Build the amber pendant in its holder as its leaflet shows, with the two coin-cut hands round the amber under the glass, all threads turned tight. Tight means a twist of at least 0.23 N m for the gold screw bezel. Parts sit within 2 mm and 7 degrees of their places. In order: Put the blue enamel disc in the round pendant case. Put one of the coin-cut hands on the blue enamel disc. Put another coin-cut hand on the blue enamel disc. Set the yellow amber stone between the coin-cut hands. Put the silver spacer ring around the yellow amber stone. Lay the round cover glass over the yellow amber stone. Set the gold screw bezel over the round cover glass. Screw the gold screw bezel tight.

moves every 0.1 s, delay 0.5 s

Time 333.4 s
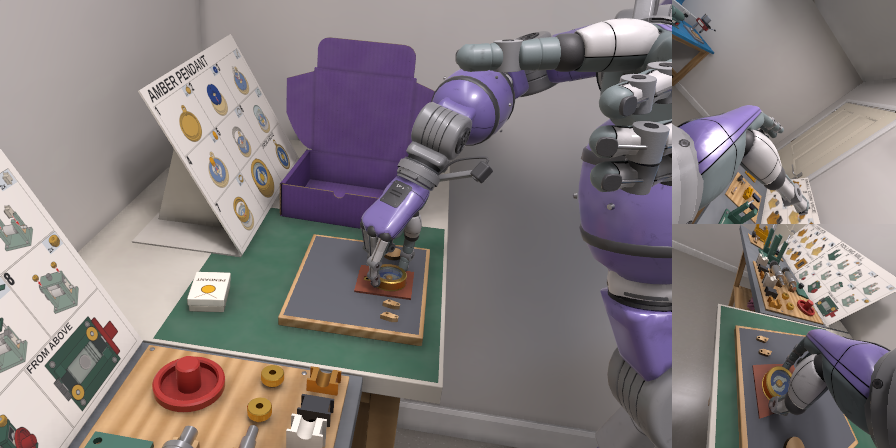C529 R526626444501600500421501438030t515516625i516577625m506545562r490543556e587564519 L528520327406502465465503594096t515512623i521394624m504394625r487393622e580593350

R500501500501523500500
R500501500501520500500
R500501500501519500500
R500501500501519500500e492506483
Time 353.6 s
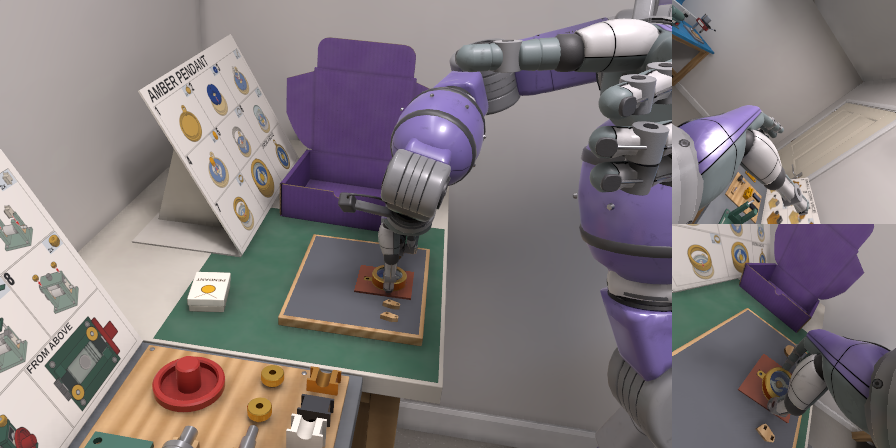C529 R526626444499600500510500599031t516514624i515576625m506545563r490543556e559560481 L528520327406502465465503594096t515512623i521394624m504394625r487393622e580593350

R500500500500462500500t500496500i500505500m500499502r500499502
R499500500500450500500t500498500m500499506r500499505e504481525
R499500500500444500500m500498507r500497506
R500500500500443500500m500499507r500498506
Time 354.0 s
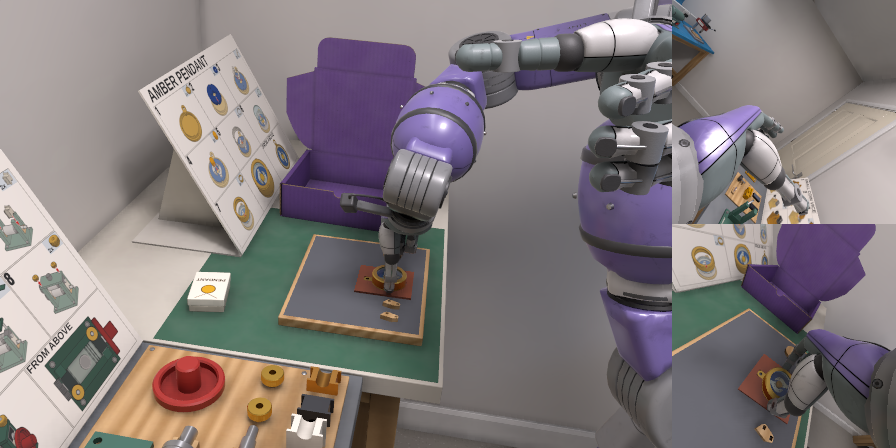C529 R526625445499600500507500600034t515513624i515578625m506545563r490543556e558557481 L528520327406502465465503594096t515512623i521394624m504394625r487393622e580593350

R500500500500444500500m500500505r500499505
R500500500500444500500m500501504
R500499500500443500500e522479537
R500500500500443500500r500500501
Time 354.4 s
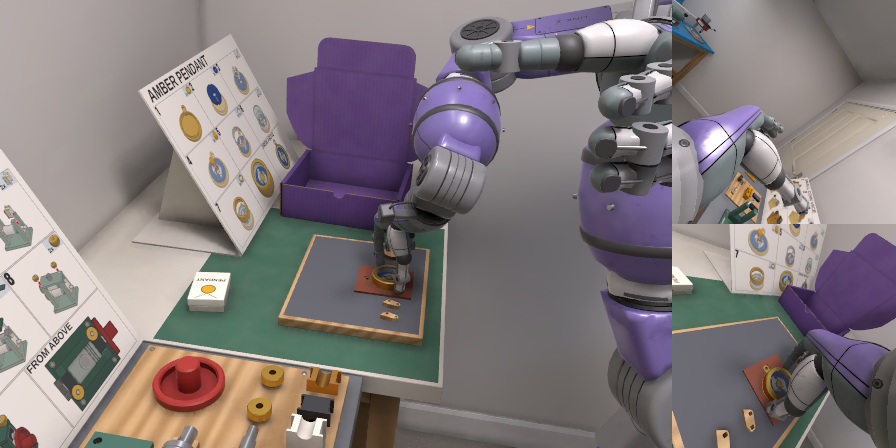C529 R526626444500600500457500590038t515510624i515582625m506544565r490542558e559553488 L527520327406502465465503594096t515512623i521394624m504394625r487393622e580593350

R500500500500442500500
R499500500499447500500
R498499500499458500500
R498499500499474500500
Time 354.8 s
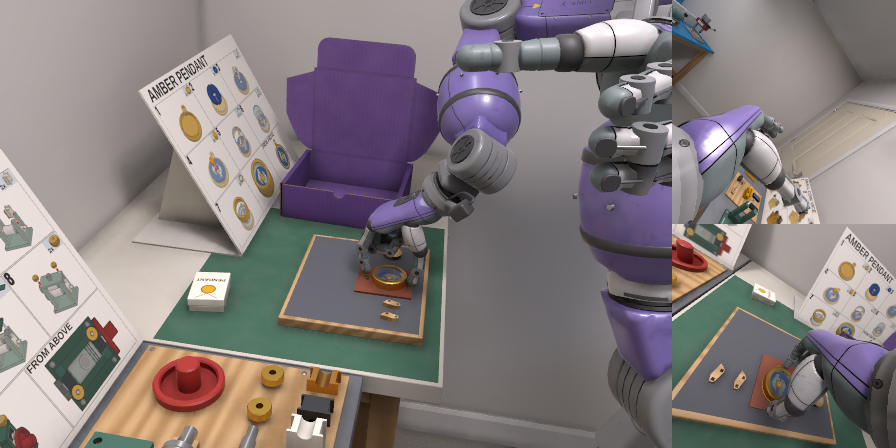C529 R526626444500600500404500529039t515510624i515583625m506543573r490540565e565545504 L528520327406502465465503594096t515512623i521394624m504394625r487393622e580593350

R499500500500482499500
R499500500500483499500
R499499500500483500500
R499500500500485500500e491484485
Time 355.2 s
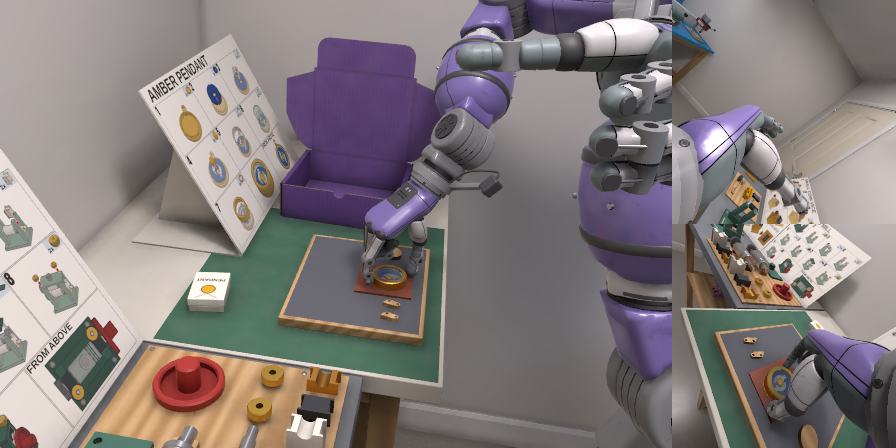C529 R527626444499600501413500450039t515510624i515583625m506544574r490540566e572536514 L528520327406502465465503594096t515512623i521394624m504394625r487393622e580593350

R499500500500491500500e497495494
Re502503503
Re505510509
Re508515513
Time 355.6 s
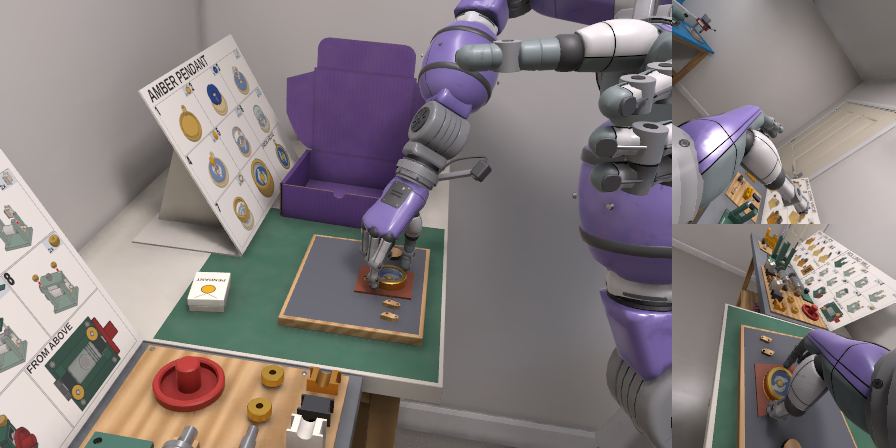C529 R526626444500600500435500424039t515510624i515583625m506544574r490540566e569527510 L528520327406502465465503594096t515512623i521394624m504394625r487393622e580593350

Re510518515
Re511521515
Re512523514
Re513524513
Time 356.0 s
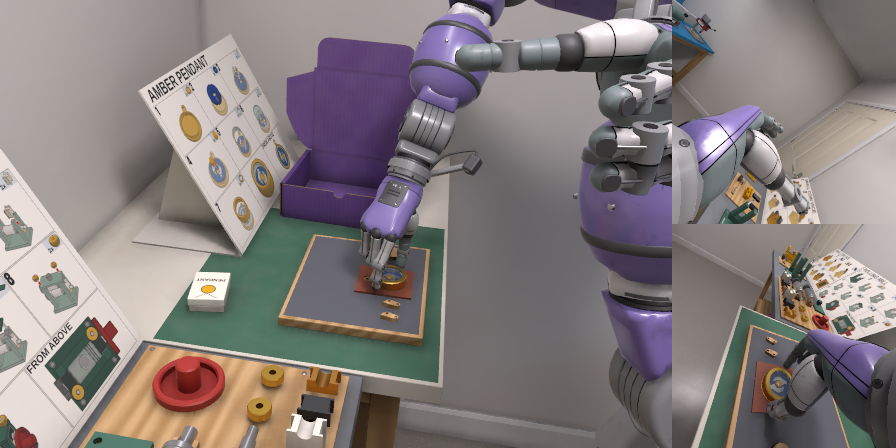C529 R526625444499600500446500416039t515510624i515583625m506544574r490540566e567524507 L527520327406502465465503594096t515512623i521394624m504394625r487393622e580593350

R500500501500497500500e511522510
R500501501500488500500e506517505
R500500500500480500500e503517501
R500500499500476500500e503521499
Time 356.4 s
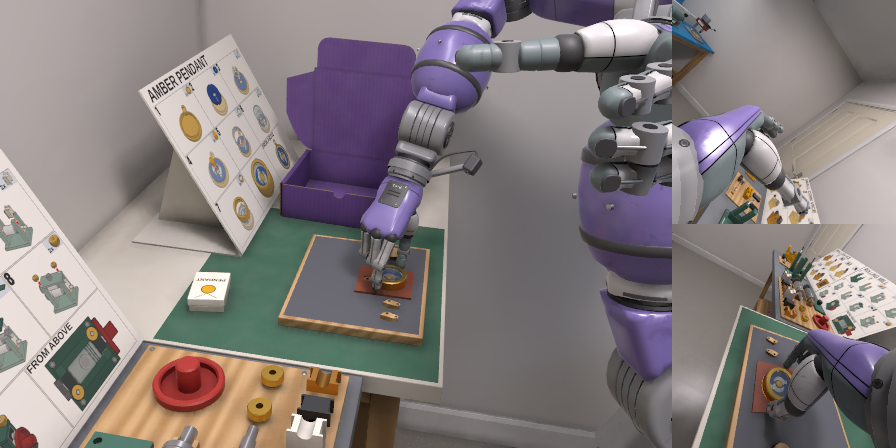C529 R526626444499600500446500416039t515510624i515583625m506544574r490540566e571531512 L527520327406502465465503594096t515512623i521394624m504394625r487393622e580593350

R501500499500475500500e502524497
R500500500500467500500e496525490
R500501500500454500500
R500500499500446500500
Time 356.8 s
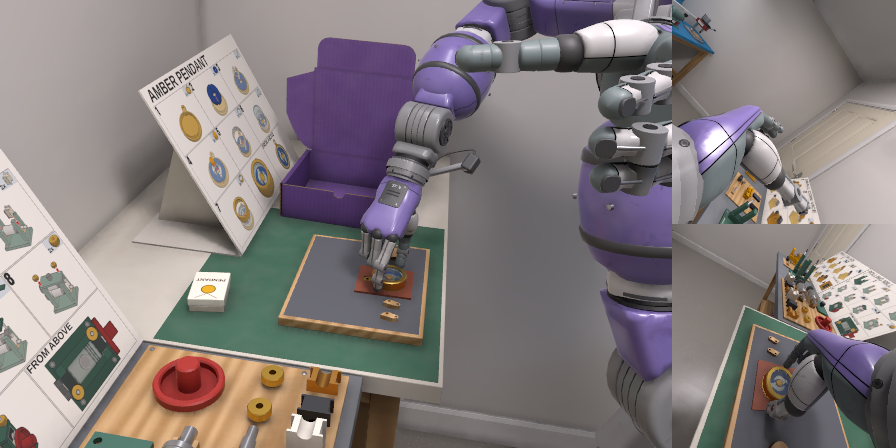C529 R526626444500600501452500412039t515510624i515583625m506544574r490540566e575540517 L528520327406502465465503594096t515512623i521394624m504394625r487393622e580593350

R501500499500442500500
R501500500501442500500e469503454
R501500500501441500500
R500500500501442501500e474495450
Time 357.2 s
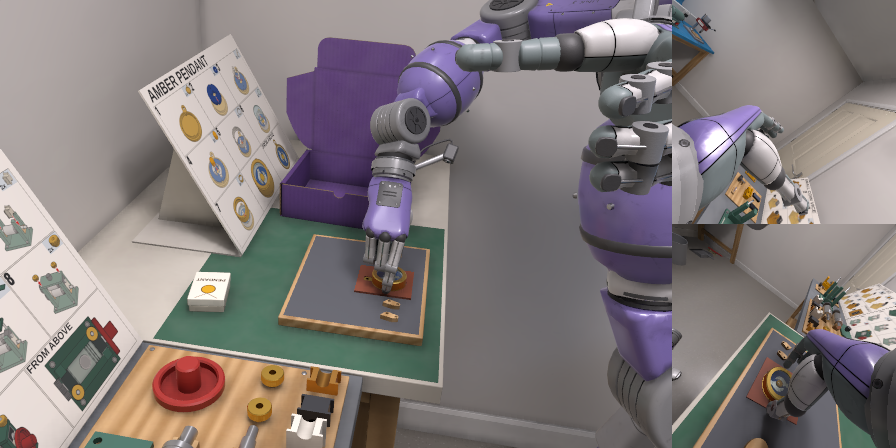C529 R526626444500600501489501401039t515510624i515583625m506544574r490540566e575549515 L528520327406502465465503594096t515512623i521394624m504394625r487393622e580593350

R499500501502442501500
R498499502502450501500e484491462
R499500501502461500500
R499500501502475500500
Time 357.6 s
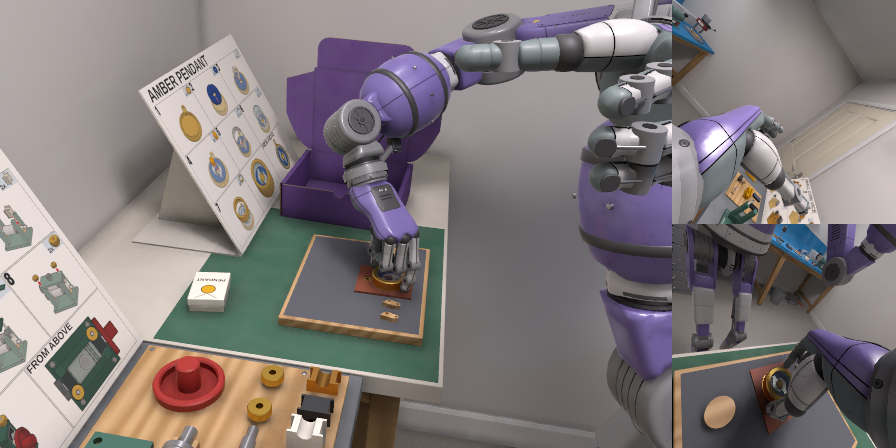C529 R527626444500600499563500422039t515510624i515583625m506544574r490540566e565554500 L527520327406502465465503594096t515512623i521394624m504394625r487393622e580593350

R499500501502489501500
R499500501501497501500
R500500501
Ri500499500
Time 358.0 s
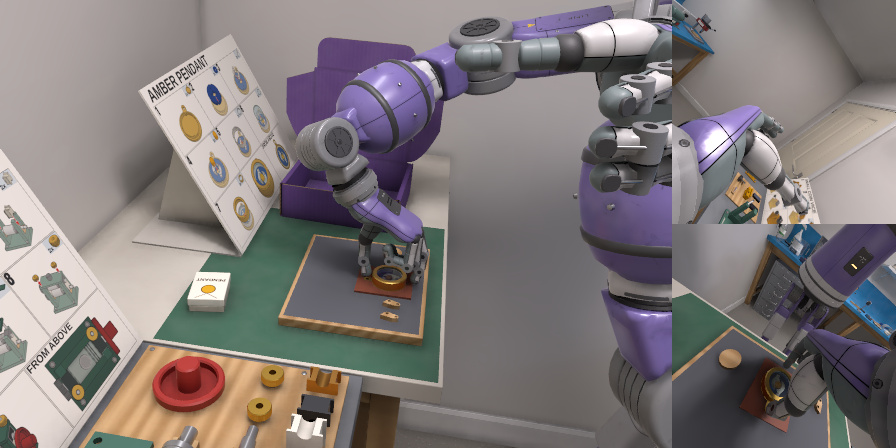C529 R527626444500600499599500490039t515510624i515583625m506544574r490540566e557552481 L527521326406502465465503594096t515512623i521394624m504394625r487393622e580593350

R500500500500499500500t499505500i500495500
R500500500500497500500
Rt500504500i500495500
Rt500504500i500495500
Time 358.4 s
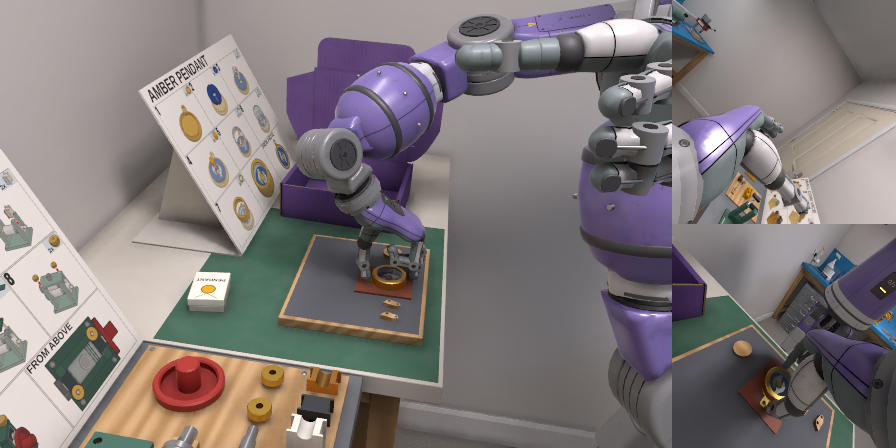C529 R527625444500600500599500512039t515510624i515583625m506544574r490540566e556551477 L528520327406502465465503594096t515512623i521394624m504394625r487393622e580593350

R500500500500501500500t500499500i500499500
R500500500500503500500t501504500i501495500m500500499
R500501500500511500500t501509499i501491499m500500497r500500497
R500501500500521500500t501512498i501489498
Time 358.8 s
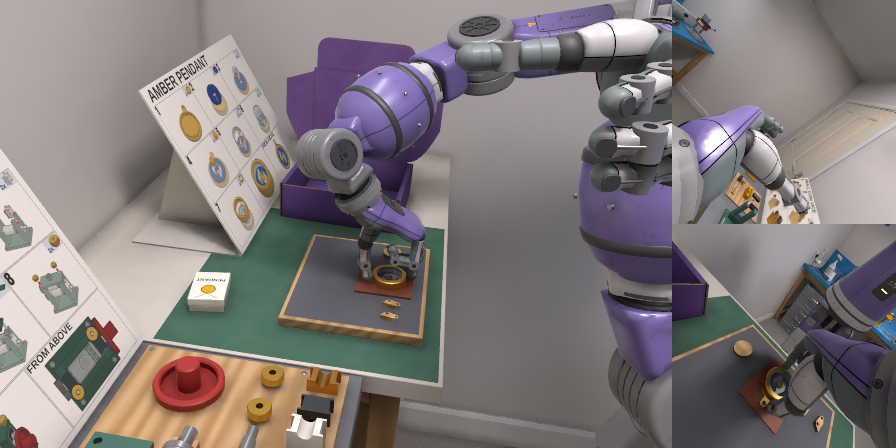C529 R527625444500600500599500514034t515513625i515579625m506544574r490540566e556551477 L528520327406502465465503594096t515512623i521394624m504394625r487393622e580593350

R500501500500536500500m500500497r500500497e506502521
R500500500500550500500t501513498i501488498m500500497r500500497
R499500500499558500500m500500497
R499500500499560500500m500500497r500500497e524500551
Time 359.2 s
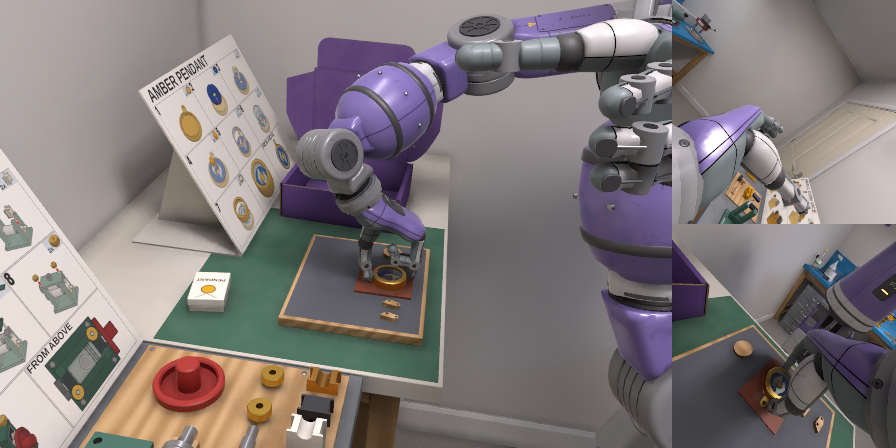C529 R527625444500600500599500513033t515513625i515577625m506544574r490540566e556551477 L528520327406502465465503594096t515512623i521394624m504394625r487393622e580593350

R499500500499561501500t502512499m500500497r500501497
R499500500500562501500e532494549
R499500501499556500500m500500497r500501498
R499500501499549500500e523486530
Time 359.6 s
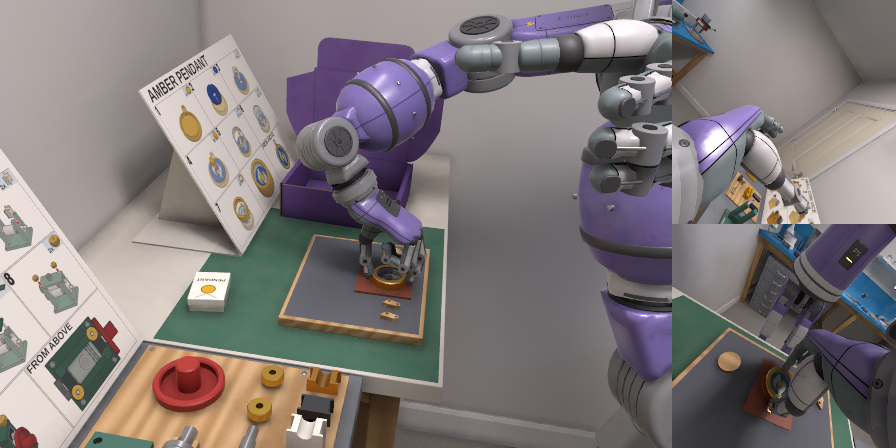C529 R527626444500600501594501466030t514515624i515576625m506544570r490540562e558553486 L527521326406502465465503594096t515512623i521394624m504394625r487393622e580593350

R499501501499546501500m500501498r500501498e515479522
R500500501500538501500
R500500501499530501500
R500501500499527501500e500484503
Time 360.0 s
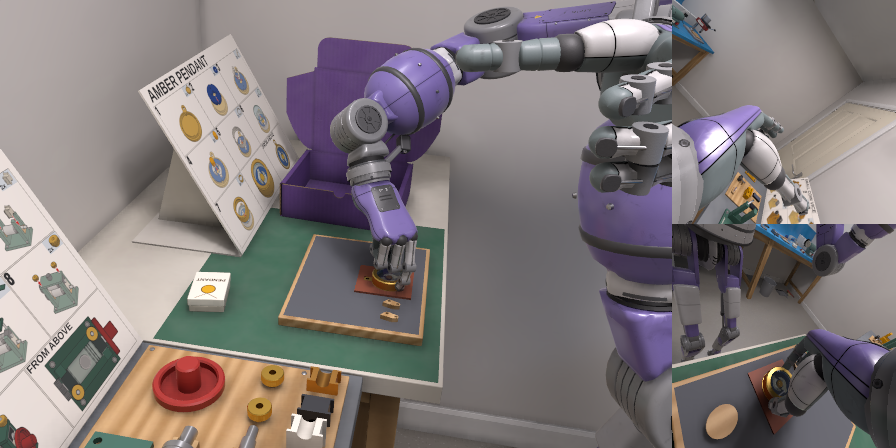C529 R526626444500600501533502406030t515515624i515576625m506544566r490541558e569552507 L528520327406502465465503594096t515512623i521394624m504394625r487393622e580593350

R500500500500525500500
R501500500500526499500
R501501500500532499500
R500501501500537500500
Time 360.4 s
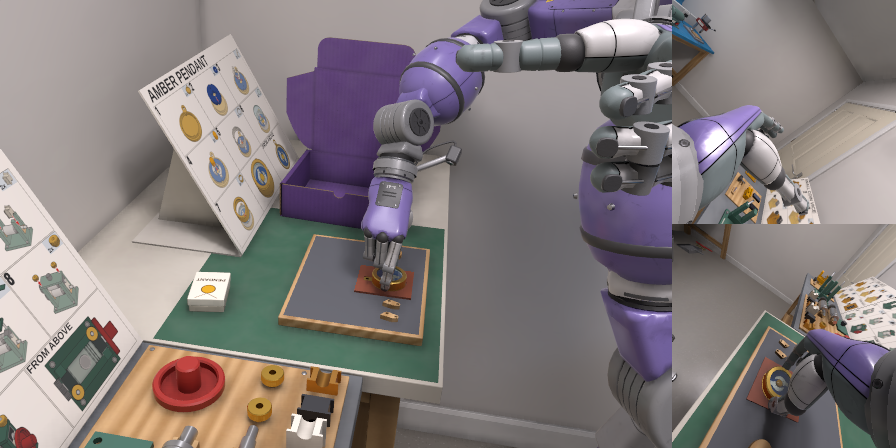C529 R526626444500600501470501405030t515515624i515577625m506545564r490542556e575545516 L528520326406502465465503594096t515512623i521394624m504394625r487393622e580593350

R499500501500543501500
R499500501500550501500e497527488
R499500501500557501500
R499500501500562501500e479527467
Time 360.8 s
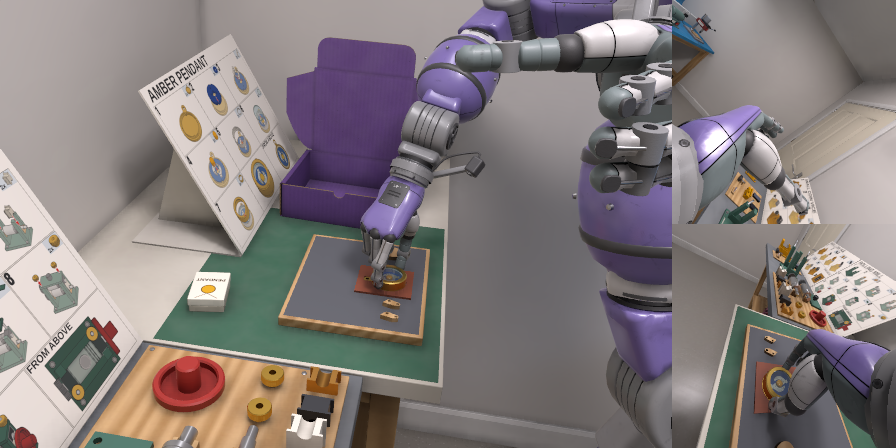C529 R526626444500600501437501422030t515515624i515577625m506545564r490542556e577542518 L527520326406502465465503594096t515512623i521394624m504394625r487393622e580593350

R500501500500561500500
R500500501501562500500e476526454
R501500501501561500500
R501501500501562499500e478511453
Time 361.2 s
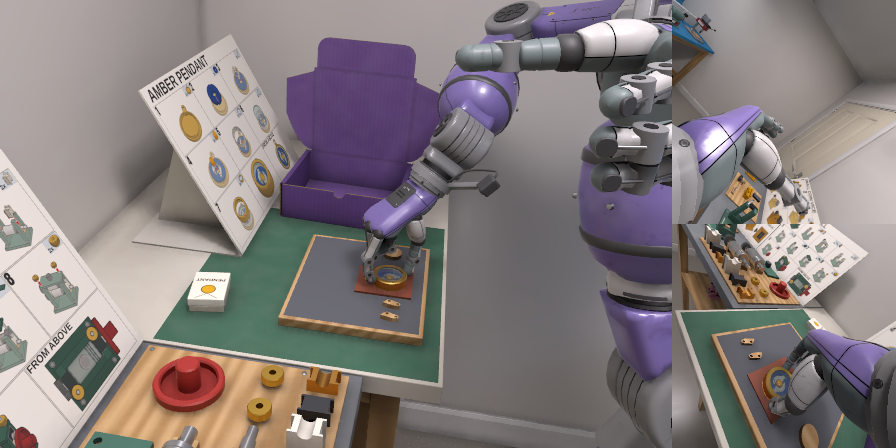C529 R526626444501600500404501471030t515515624i515577625m506545564r490542556e579553517 L528520327406502465465503594096t515512623i521394624m504394625r487393622e580593350

R501501500501560499500e475494457
R501500500501549500500e478484468
R501500500501536500500e485486479
R501500500500520500500t504513499m500500499r500501500
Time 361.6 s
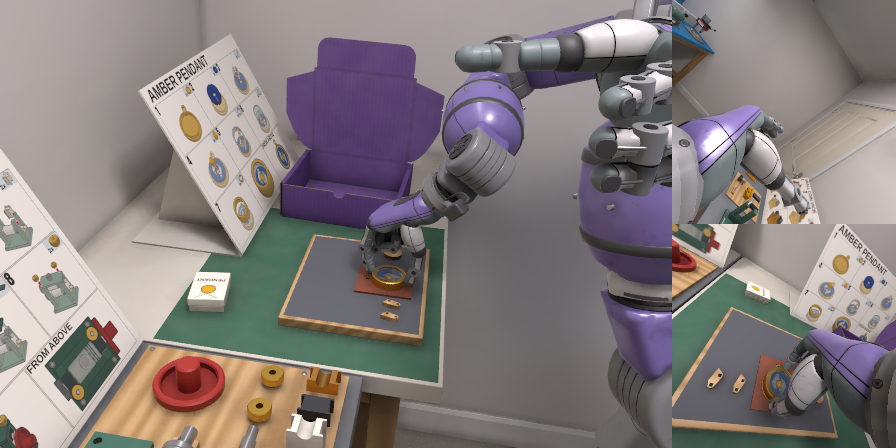C529 R526626444500600499416500555031t514514624i515576625m506545564r490542556e571564502 L528520327406502465465503594096t515512623i521394624m504394625r487393622e580593350

hold
R500500500
hold
Rt504510499i500492499
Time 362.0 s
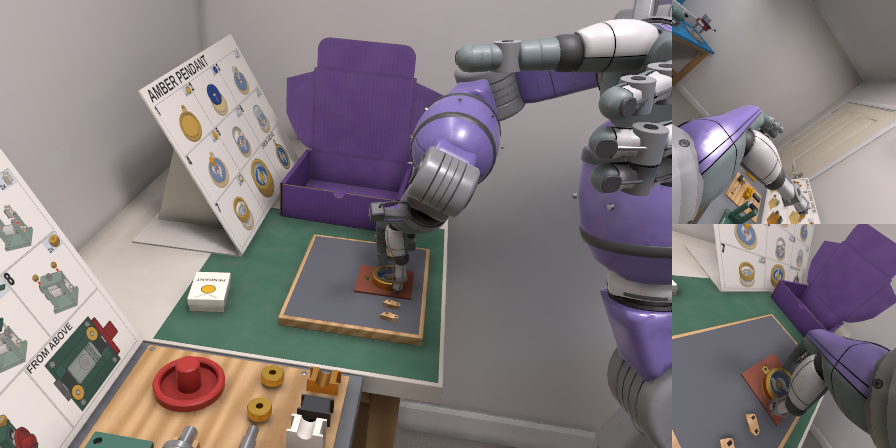C529 R526626444499600500483500599031t514514624i515575625m506545564r490542556e562565485 L527520326406502465465503594096t515512623i521394624m504394625r487393622e580593350

Rt502503500i500497500e498495500
R500500500500499500500t500499500i500501500
R500499500500497500500t500499500i500501500e497491501
R500500500500495500500t500498500i500502500e498491502
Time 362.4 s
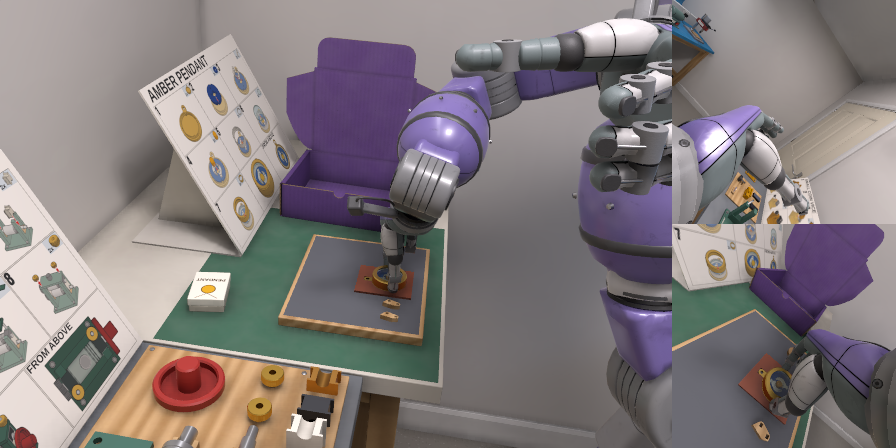C529 R527626444499600500500500600031t513514624i516575625m506545563r490543556e561563483 L528520327406502465465503594096t515512623i521394624m504394625r487393622e580593350

R500500500500488500500t500498500i500502500e499491505
R500500500500479499500t500496500i500505500m500500502r500499501
R500500500500466500500t501498500m500499506r500499505
R499500500500457500500t502499500r500499505
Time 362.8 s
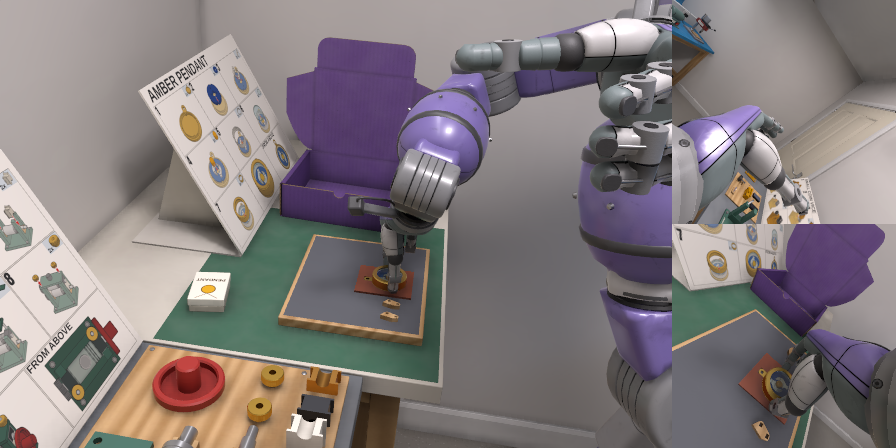C529 R527626444499600500499500600033t513513624i516577625m506545563r490543556e560562483 L528520327406502465465503594096t515512623i521394624m504394625r487393622e580593350

R499500500500452500500m500500506r500499505e507481528
R500500500500450500500m500500506r500499505
R500499500500450500500r500499504
R500500500500453500500r500499503
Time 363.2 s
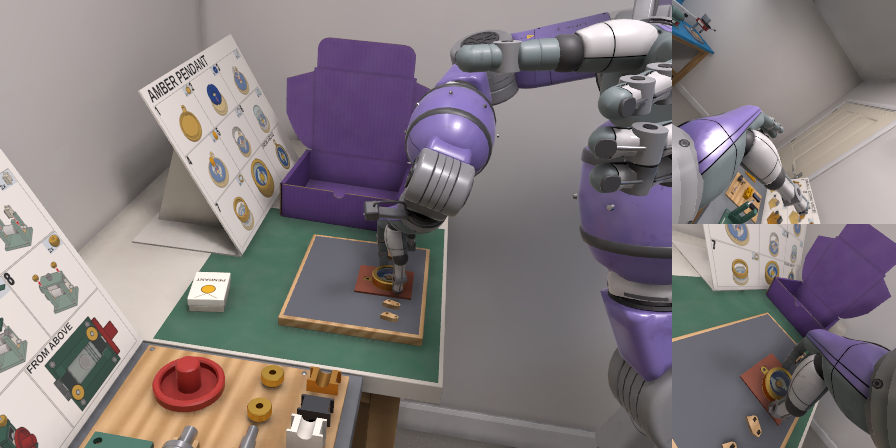C529 R526626444500600500476500597038t513510624i516581625m506545564r490542557e560558485 L527520326406502465465503594096t515512623i521394624m504394625r487393622e580593350

R500500500500461500500i499501500m500500501
R500500500500472500500
R500500500499485500500
hold
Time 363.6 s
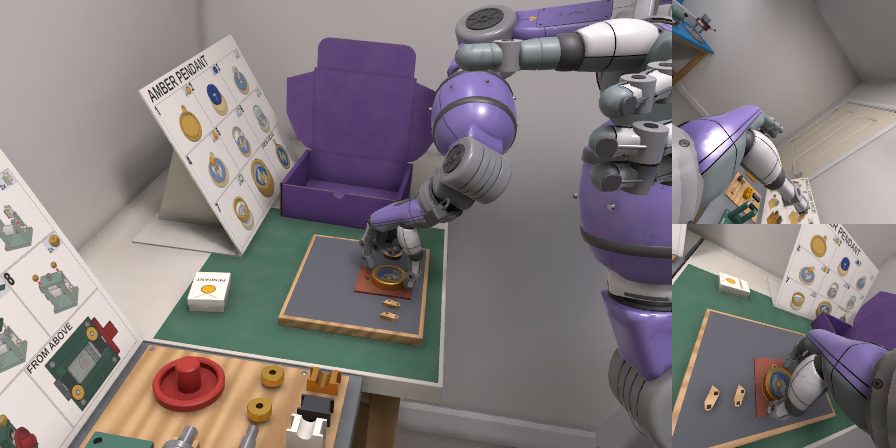C529 R526626444500600500419500559038t515510624i516583625m506544572r490541564e562551496 L528520327406502465465503594096t515512623i521394624m504394625r487393622e580593350

hold
hold
hold
R499500500t500505500i500495500
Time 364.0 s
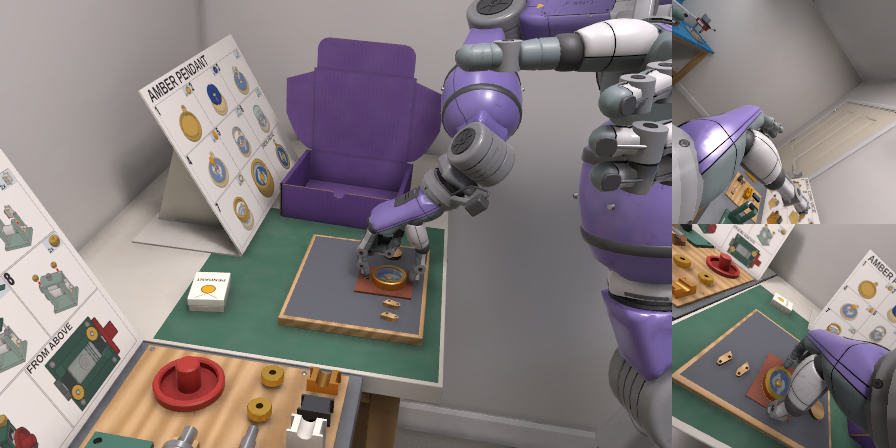C529 R526626444500600501401499512039t515510624i515583625m506544574r490540566e568547507 L528520327406502465465503594096t515512623i521394624m504394625r487393622e580593350

hold
Ri500495500
R500500500501501500500t500499500i500495500
R500500500501502500500i500495500
R500500499500504500500t501502500i501497500
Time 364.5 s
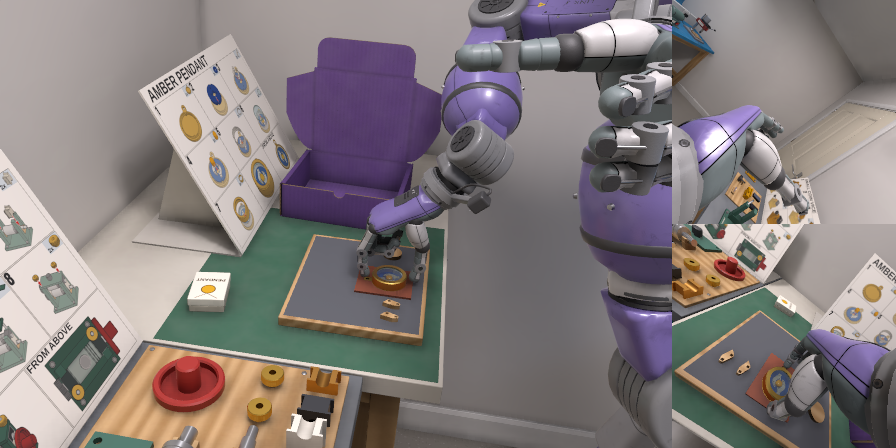C529 R526626444500600500401500510039t515510624i515583625m506544574r490540566e569546509 L528520327406502465465503594096t515512623i521394624m504394625r487393622e580593350

R500500500500510500500t501510499i501492499m500500499r500500499
R501501500500517500500t502516498i502486497m500500497r500500497e492504488
R500501500500521500500t502518498i502483497
R500501500500522500500t503519497i502482496m500500497r500500497
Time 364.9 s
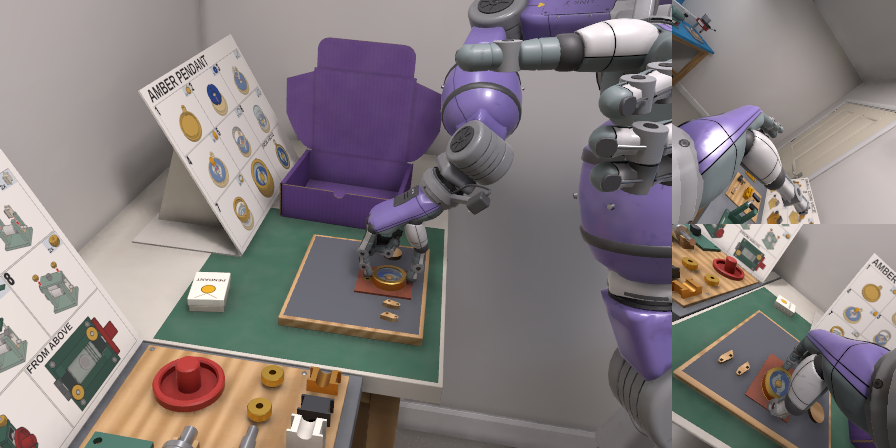C529 R526626444499600500401499511033t515512625i515577625m506544574r490540566e569546509 L528520327406502465465503594096t515512623i521394624m504394625r487393622e580593350

R500501500500522500500m500500497r500500497
R501502500500522500500t507518497m500500497
R501501500500517500500t509518498m500500497r500500497
R501501500500511500500e495502491
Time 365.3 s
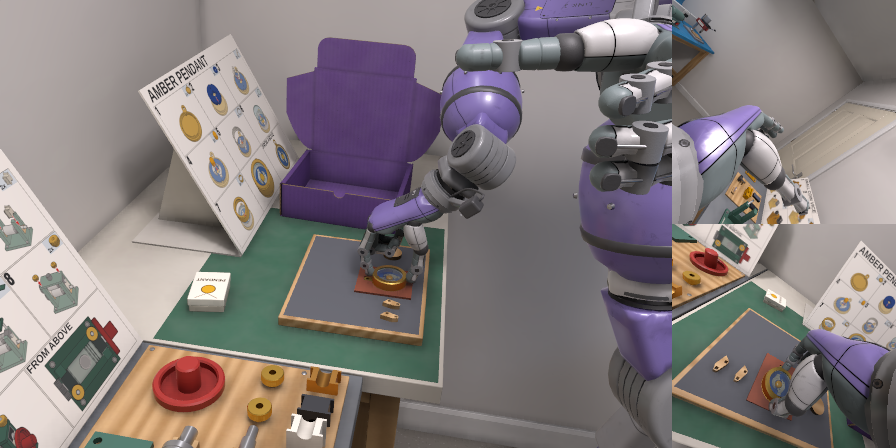C529 R526626444499600500404499528031t513514624i516576625m507544572r490540564e567548506 L528520327406502465465503594096t515512623i521394624m504394625r487393622e580593350

R500501500500508500500t510518498i500483497m500500497r500501497
R500501500500508500500
R501501500500508499500m500500497
R500501500500508499500i500482496m500501498r500501499
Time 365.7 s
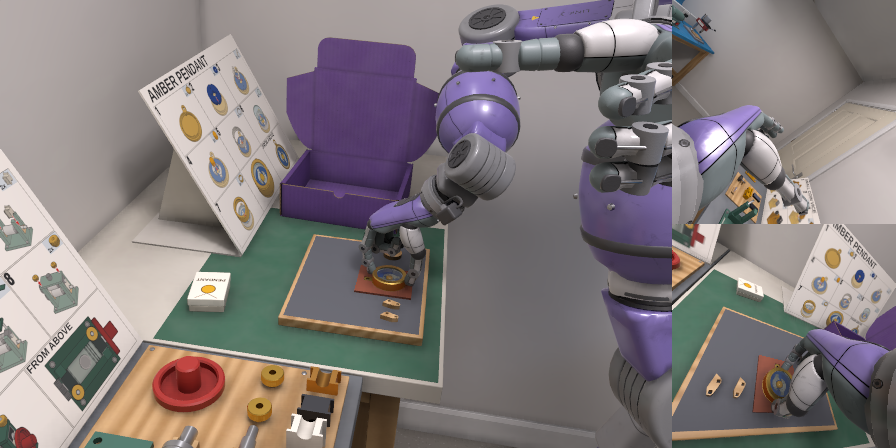C529 R526626444499600500417499556030t510515624i517575625m507544568r490540560e565552500 L527520327406502465465503594096t515512623i521394624m504394625r487393622e580593350

R500501500
hold
Rt509518497i500483496m500501499r499501499
hold
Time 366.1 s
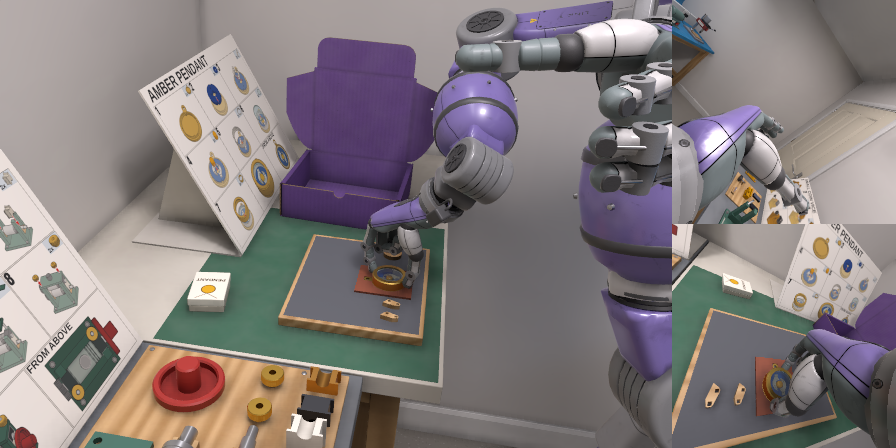C529 R526626444499600500424500565030t513515624i517575625m507544565r490541557e563552497 L528520327406502465465503594096t515512623i521394624m504394625r487393622e580593350

R500501500500502500500
R500501500500507500500
R500501500500513500500
R500501500500516500500
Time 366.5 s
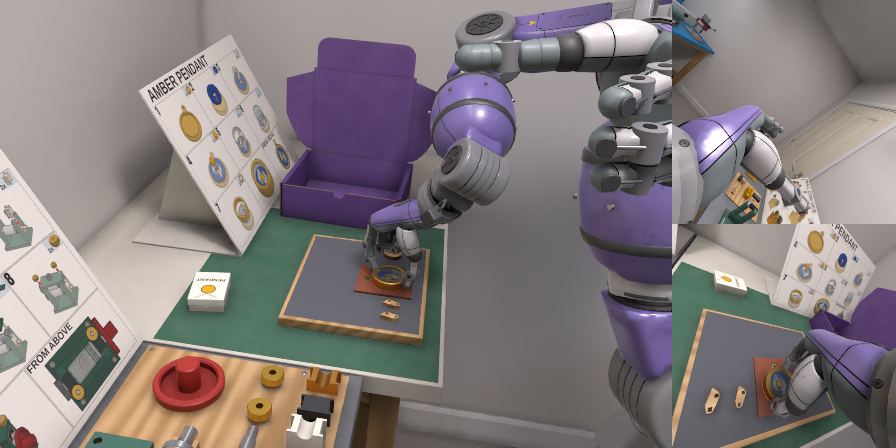C529 R526626444500600500427500569030t513515624i516575625m507545563r490542557e563553496 L527520327406502465465503594096t515512623i521394624m504394625r487393622e580593350

R500501500500516500500
R500501500500511500500
hold
hold
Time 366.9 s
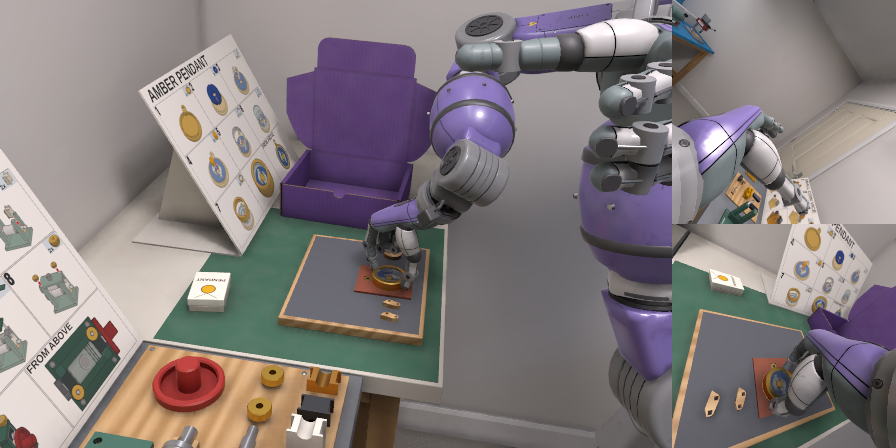C529 R526626444500600500431500573031t514515624i515575625m507546562r489543556e563554495 L528520327406502465465503594096t515512623i521394624m504394625r487393622e580593350

R500501500500505500500
R500501500500509500500
R500501500500512500500e497502492
R500501500500511500500
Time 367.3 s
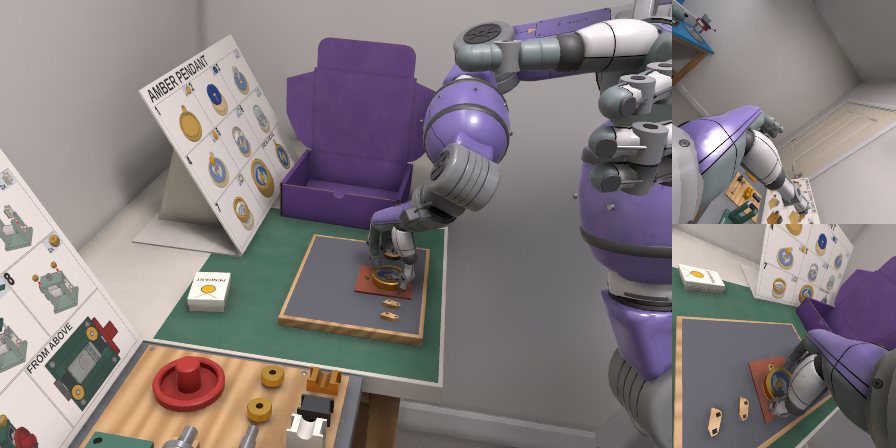C529 R526626444500600500444500583031t514515624i515575625m507546562r489543556e562556492 L528520327406502465465503594096t515512623i521394624m504394625r487393622e580593350

R500501500500507500500
hold
hold
R500501500500505500500t509518497i501484497
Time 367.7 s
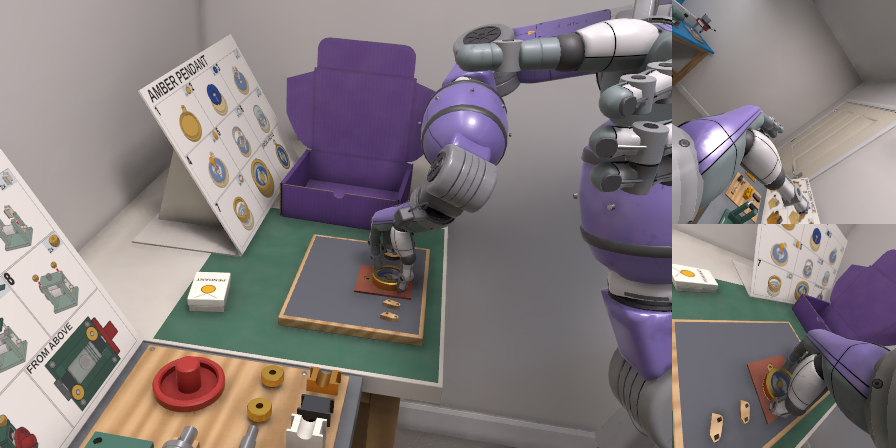C529 R526626444500600500451500587031t514515624i515575625m507546562r489543556e562557491 L528520327406502465465503594096t515512623i521394624m504394625r487393622e580593350

R500501499500509500500
R499501499500511500500
R500501500500511500500
R500501500500508500500
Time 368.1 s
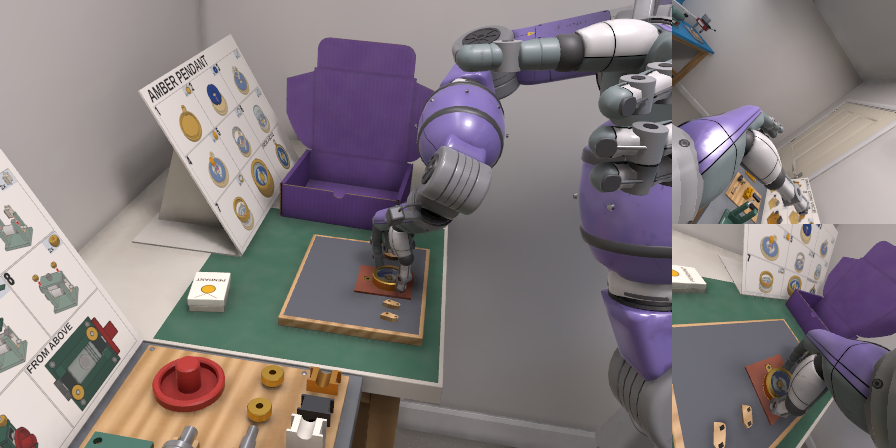C529 R526626444500600500457500590031t514515624i515575625m507546562r489543556e561557489 L528520327406502465465503594096t515512623i521394624m504394625r487393622e580593350

hold
hold
R499500500500505500500
R499500500500509500500
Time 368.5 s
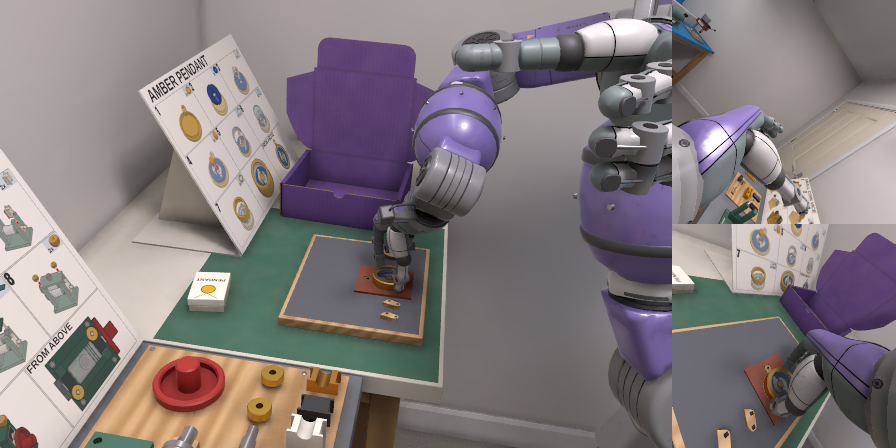C529 R526626444500600500467500594031t514515624i515575625m507546562r489543556e561559487 L528520327406502465465503594096t515512623i521394624m504394625r487393622e580593350

R499501499500511500500
R500501499500511500500
hold
R499501500500503500500
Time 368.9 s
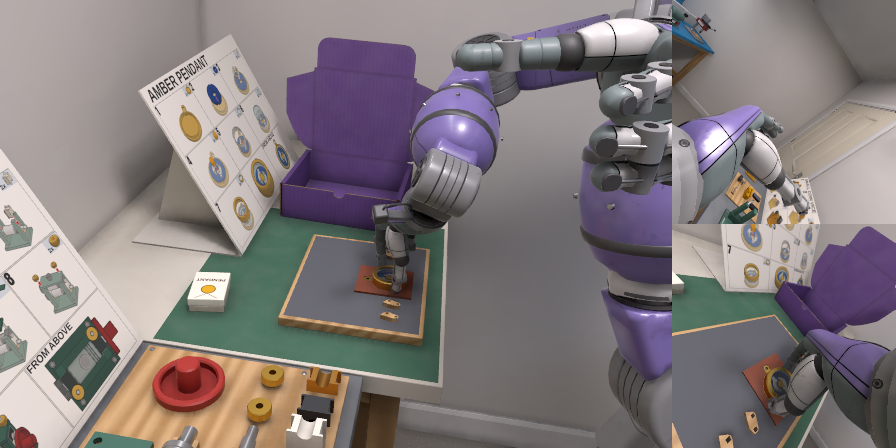C529 R526626444500600500472500596031t516515624i514575625m507546562r489543556e561559486 L528520327406502465465503594096t515512623i521394624m504394625r487393622e580593350

hold
hold
R500501499500505500500e498498497
R500501499500509500500e496496495
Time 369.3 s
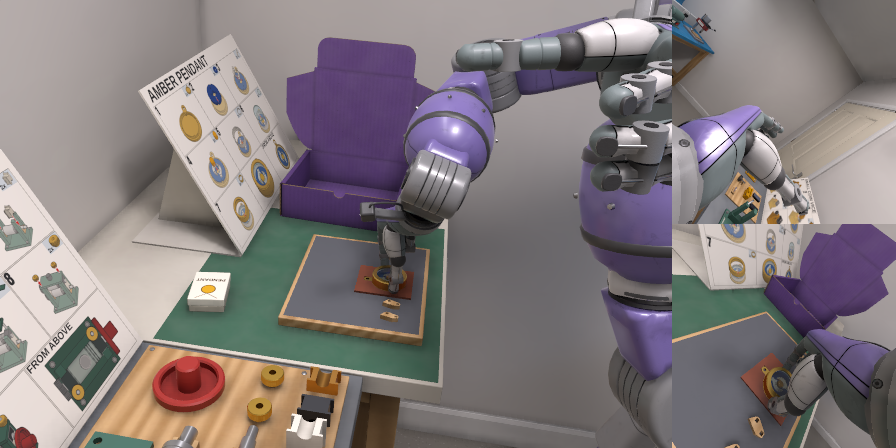C529 R526626444500600500486500599031t515515624i515575625m507546562r489543556e561561484 L528520327406502465465503594096t515512623i521394624m504394625r487393622e580593350

R500501499500512500500e495493494
R500500500500511500500e495492494
R500500500500508500500
hold
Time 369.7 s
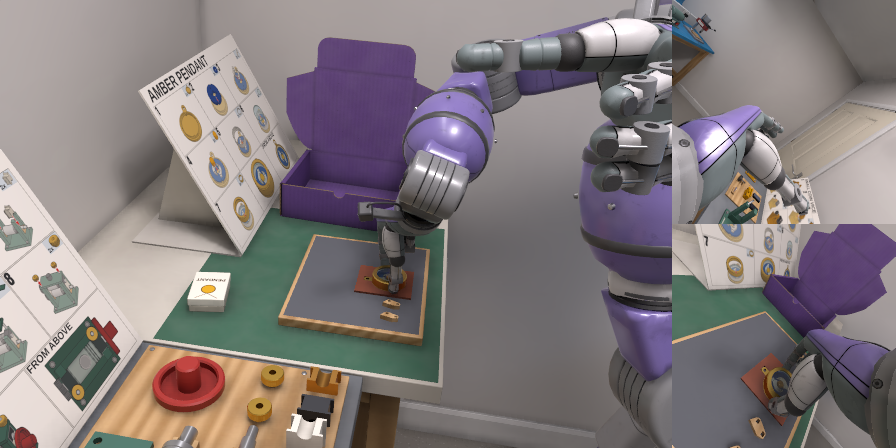C529 R526626444500600500487500599031t515515624i515575625m507546562r489543556e561561484 L528520327406502465465503594096t515512623i521394624m504394625r487393622e580593350

Rt504517498i501483497
hold
hold
R501501499500505500500
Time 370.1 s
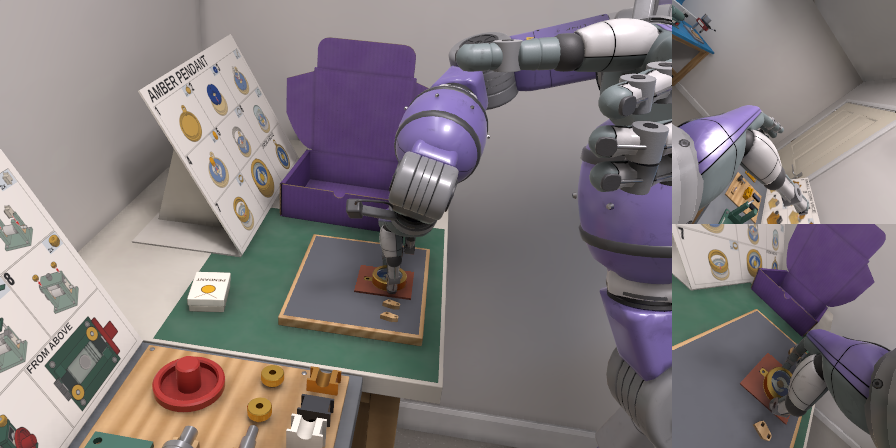C529 R526626444500600501500499600031t515515624i515576625m507546562r489543556e559558482 L528520327406502465465503594096t515512623i521394624m504394625r487393622e580593350

R500501499500508500500e498497496
R500501499500506500500t502517497
hold
hold
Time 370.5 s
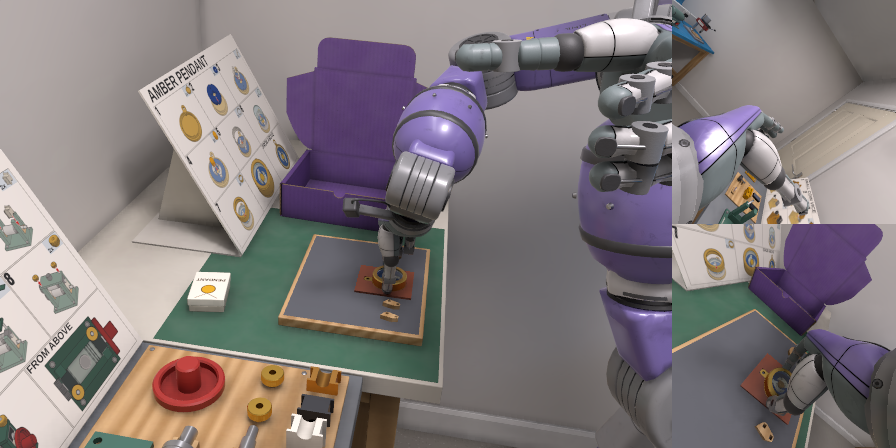C529 R526626444500600501502499600030t518515624i515576625m507546562r489543556e558558481 L527520327406502465465503594096t515512623i521394624m504394625r487393622e580593350

R500500500500500500500
hold
hold
hold
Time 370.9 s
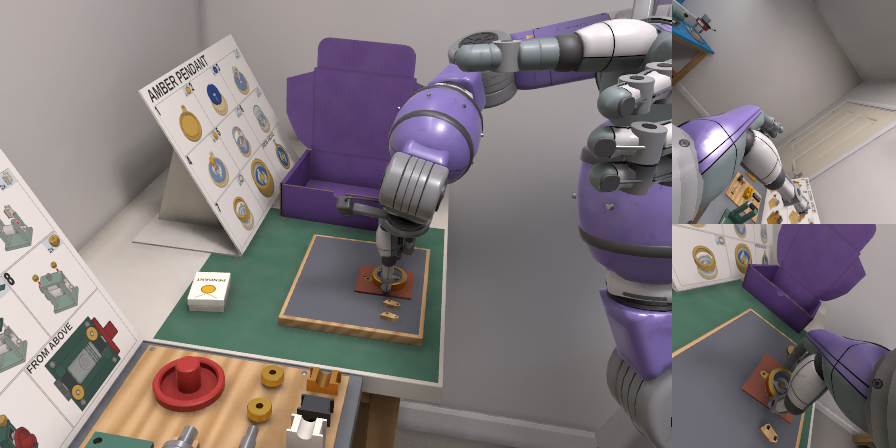C529 R526626444499600501509499600030t516516624i515576625m507546562r489543556e558557480 L527520327406502465465503594096t515512623i521394624m504394625r487393622e580593350

R500500500500500500500
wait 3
Rt503515498
Rt501507499i500492499
Rt500499500i500501500
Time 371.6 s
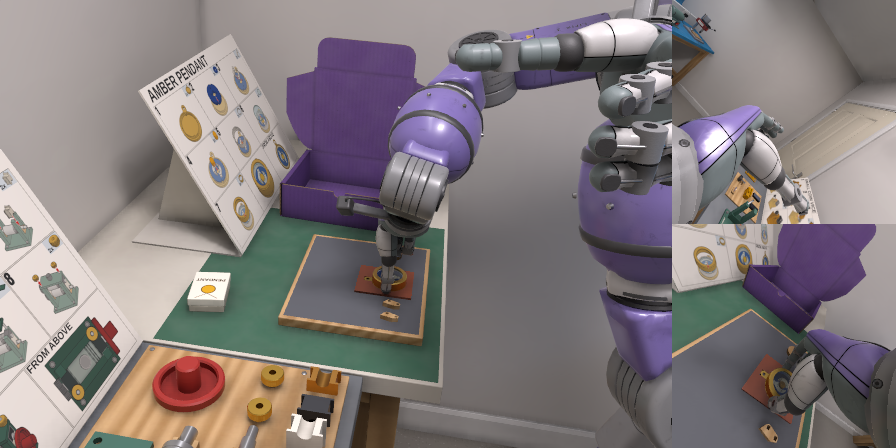C529 R526626444499600501508499600030t516516624i515576625m507546562r489543556e558557480 L527520327406502465465503594096t515512623i521394624m504394625r487393622e580593350

hold
Rt501499500i500502500
Rt501498500i500502500
Rt501497500i500503500
Rt500495500i500506500m500499505r500499504
Rt499497500i500505500m500498507r500499505
Ri500503500m500498507r500500506
Rm500500506r501499505
Rm500500505r501499505
R501500500499501500500
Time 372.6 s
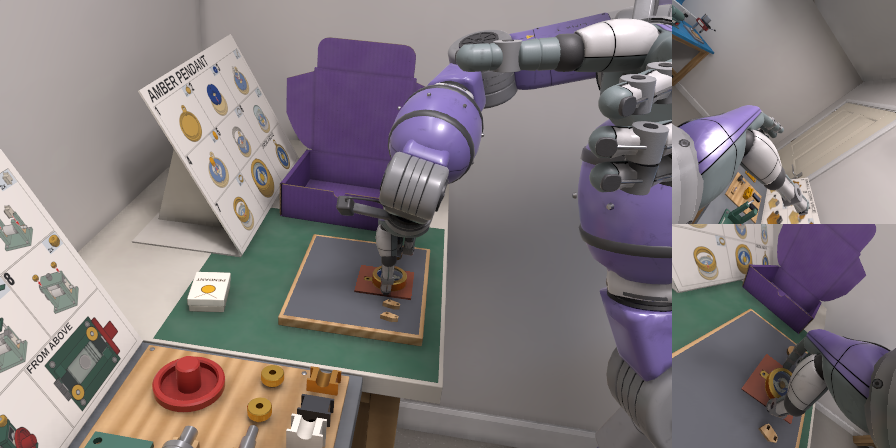C529 R526626444499600501508499600036t516512624i515580625m507545563r489543556e558557480 L528520327406502465465503594096t515512623i521394624m504394625r487393622e580593350

Rr500499502
R501500500500501499500
hold
hold
